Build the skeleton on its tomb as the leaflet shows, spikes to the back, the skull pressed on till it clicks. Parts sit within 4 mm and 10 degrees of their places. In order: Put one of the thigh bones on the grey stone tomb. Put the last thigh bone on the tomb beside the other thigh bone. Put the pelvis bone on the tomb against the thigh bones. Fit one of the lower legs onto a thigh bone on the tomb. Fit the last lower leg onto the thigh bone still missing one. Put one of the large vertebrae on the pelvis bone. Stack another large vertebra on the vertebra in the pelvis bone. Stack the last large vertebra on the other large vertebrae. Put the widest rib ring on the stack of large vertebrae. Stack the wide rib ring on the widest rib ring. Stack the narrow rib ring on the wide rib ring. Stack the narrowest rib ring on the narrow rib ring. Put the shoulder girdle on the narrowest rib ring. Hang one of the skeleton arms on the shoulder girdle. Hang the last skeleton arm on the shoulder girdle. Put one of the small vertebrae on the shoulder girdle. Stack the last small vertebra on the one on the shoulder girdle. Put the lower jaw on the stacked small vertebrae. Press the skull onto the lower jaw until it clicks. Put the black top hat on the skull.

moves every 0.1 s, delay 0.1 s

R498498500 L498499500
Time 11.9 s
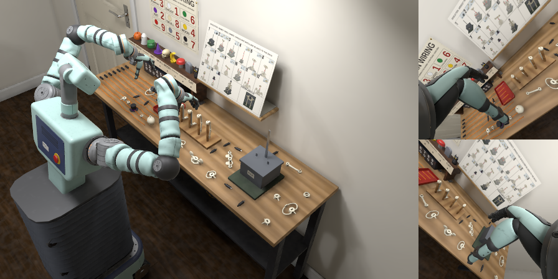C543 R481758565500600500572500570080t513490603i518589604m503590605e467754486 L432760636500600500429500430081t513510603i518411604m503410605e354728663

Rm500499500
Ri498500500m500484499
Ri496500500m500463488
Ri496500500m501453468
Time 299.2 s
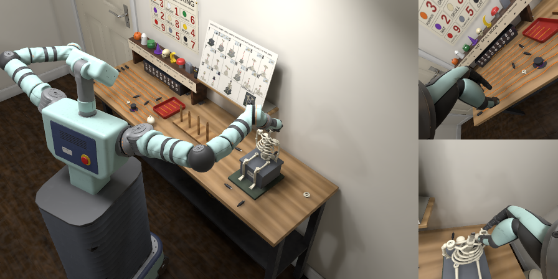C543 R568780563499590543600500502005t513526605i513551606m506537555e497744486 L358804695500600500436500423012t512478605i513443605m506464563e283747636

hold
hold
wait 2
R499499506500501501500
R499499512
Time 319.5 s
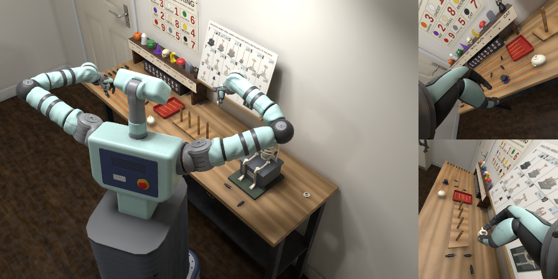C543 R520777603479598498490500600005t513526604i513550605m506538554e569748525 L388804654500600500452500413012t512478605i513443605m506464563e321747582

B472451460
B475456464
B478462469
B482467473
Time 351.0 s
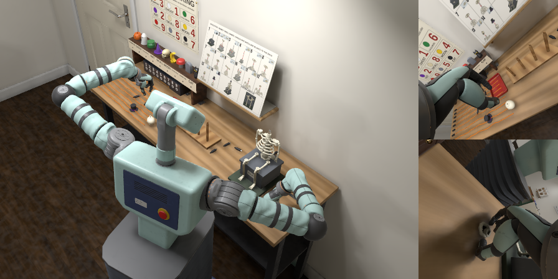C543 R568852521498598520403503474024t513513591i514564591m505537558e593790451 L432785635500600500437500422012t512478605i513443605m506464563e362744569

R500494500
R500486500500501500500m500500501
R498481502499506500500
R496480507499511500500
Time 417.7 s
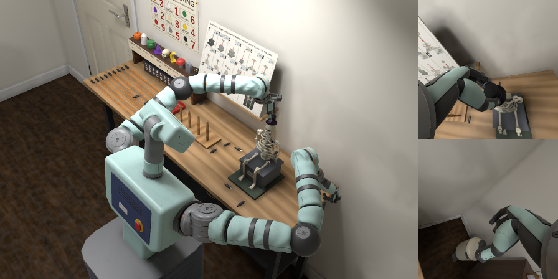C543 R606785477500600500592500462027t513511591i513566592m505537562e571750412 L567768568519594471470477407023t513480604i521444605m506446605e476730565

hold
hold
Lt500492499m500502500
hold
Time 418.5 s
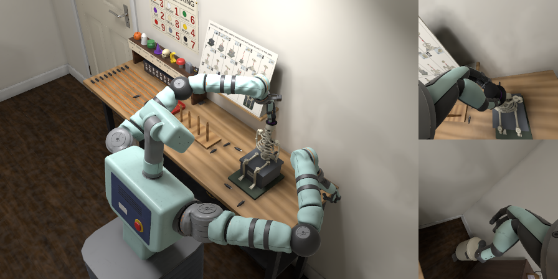C543 R606785477500600500592500462027t513511591i513566592m505537562e571750412 L567768568519594471470478407023t513480604i520444605m506446605e476730565

L498493500
hold
L498496500
hold
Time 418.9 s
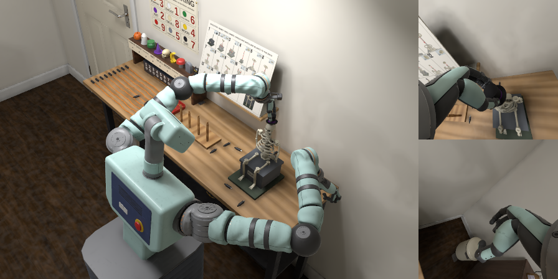C543 R606786477500600500592500462027t513511591i513566592m505537562e571750412 L567767569519594471470477407023t513480604i521444605m506445605e476729565

hold
hold
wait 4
L497498500507500500500
L497498501513500501500
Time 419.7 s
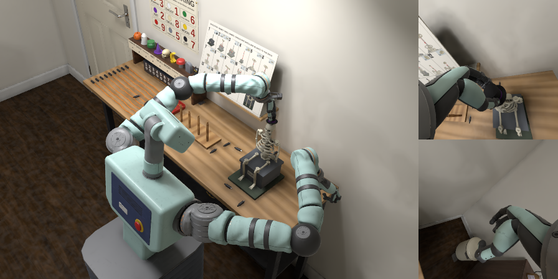C543 R606785477500600500592500462027t513511591i513566592m505537562e571750412 L567767569519594471470477407023t513480604i521444605m506445605e476729565

L497498501512500501500
L498499500509500500500
L498501500505500500500
L498503500
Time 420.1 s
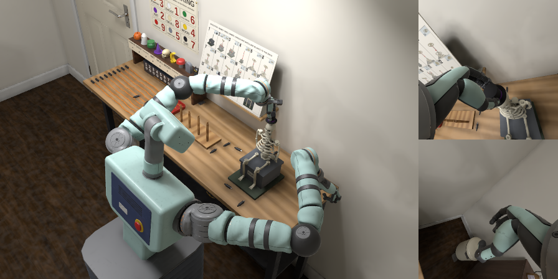C543 R606786477500600500592500462027t513511591i513566592m505537562e571750412 L567767569519598488470494405023t513480604i521444605m506445605e477727563

L498504501
L498503500
L498503500
L498502500
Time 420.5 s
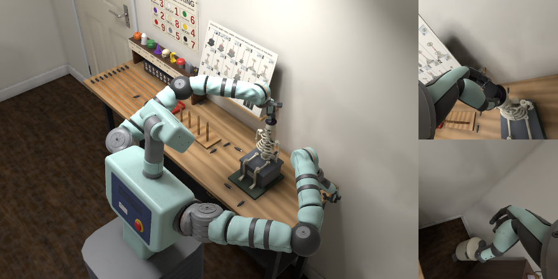C543 R606786477500600500592500462027t513511591i513566592m505537562e571750412 L567769570518598488470494405023t513480604i521444605m506445605e477728563

L498500500
hold
hold
L498501499
L498503499
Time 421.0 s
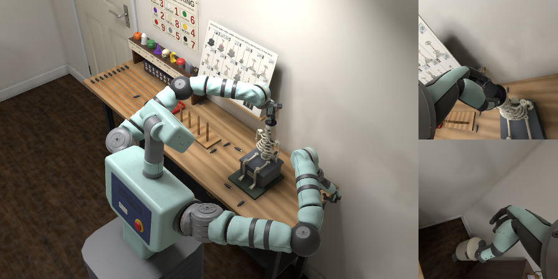C543 R606785477500600500592500462027t513511591i513566592m505537562e571750412 L567770570518598488470494405023t513480604i521444605m506445605e477728563

hold
hold
hold
Lt501496499i499503499m500501499
Lt500501500i500501500m500501500
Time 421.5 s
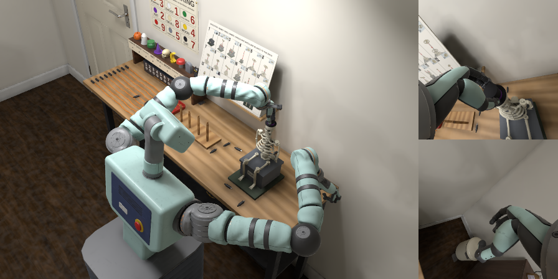C543 R606786477500600500592500462027t513511591i513566592m505537562e571750412 L567771570518598488470494405023t513479604i521444605m506445606e477728564

Li500499500m500499500
Lt500502500i500498500m500498500
Lt500502500i500498500m500497500
Lt500503500i500497500m500497500
Lt500508500i500492500m500489500
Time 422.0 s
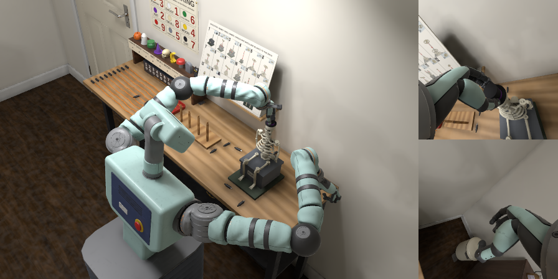C543 R606785477500600500592500462027t513511591i513566592m505537562e571750412 L567771569518598488470494405027t513482604i521442605m506443606e477728564

Lt500508500i500491500m500489500
Li499493500
hold
hold
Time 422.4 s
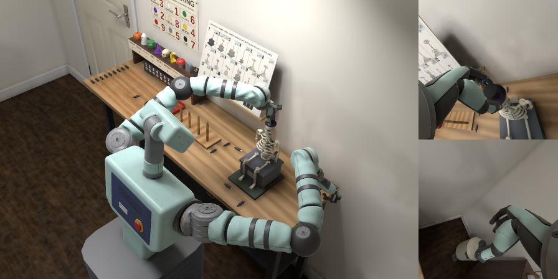C543 R606786477500600500592500462027t513511591i513566592m505537562e571750412 L567771569518598488470494405044t513489604i521433606m506432606e477728564

hold
L498494500
L498487500
L494481501
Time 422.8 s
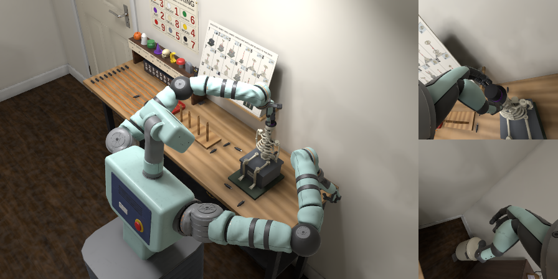C543 R606786477500600500592500462027t513511591i513566592m505537562e571750412 L567769570518598488470494405046t513490604i520432606m506431606e477728563

L487477503
L482478503
L479481501
L475484497
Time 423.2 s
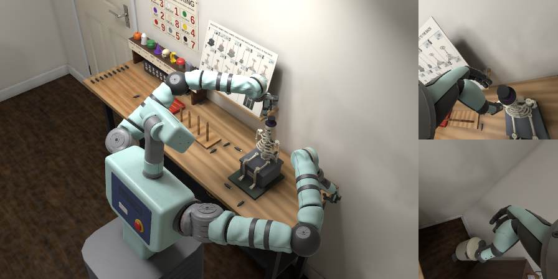C543 R606785477500600500592500462027t513511591i513566592m505537562e571750412 L562761570518598489470495405046t513490604i520432606m506431606e473724565

L471488490e479483505
L469492483
L467494478
L471495478
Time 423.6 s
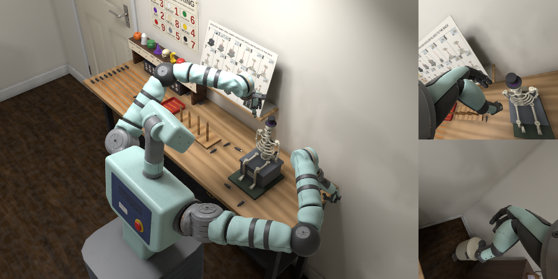C543 R606786477500600500592500462027t513511591i513566592m505537562e571750412 L549757565519598489470495405046t513490604i520432606m506431606e462716568

L478497484
L486498490
L494499496500500501500
hold
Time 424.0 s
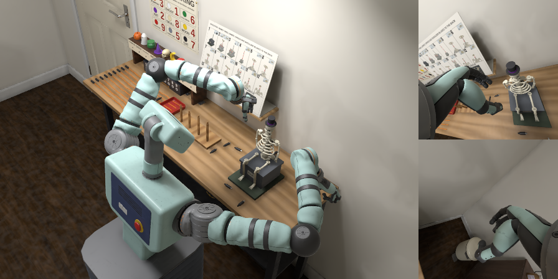C543 R606785477500600500592500462027t513511591i513566592m505537562e571750412 L542756559519598489470495405046t513490604i520432606m506431606e455711568

hold
hold
hold
hold
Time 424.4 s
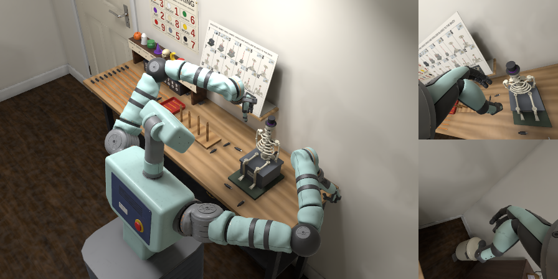C543 R606786477500600500592500462027t513511591i513566592m505537562e571750412 L542756559518598489470495405046t513490604i520432606m506431606e455711567

L498499500
L498499500
hold
hold
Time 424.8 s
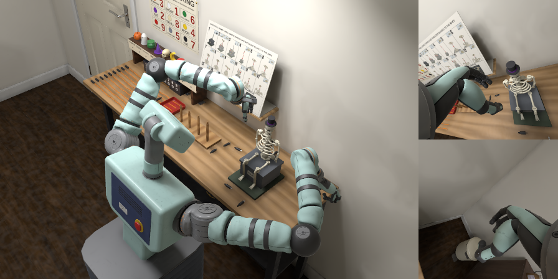C543 R606785477500600500592500462027t513511591i513566592m505537562e571750412 L542756559518598489470495405046t513490604i520432606m506431606e455711568

hold
hold
hold
hold
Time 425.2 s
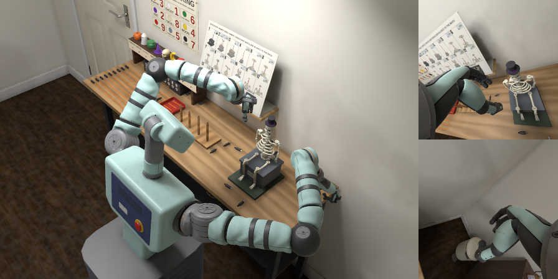C543 R606786477500600500592500462027t513511591i513566592m505537562e571750412 L542756559518598489470495405046t513490604i520432606m506431606e455711568

done
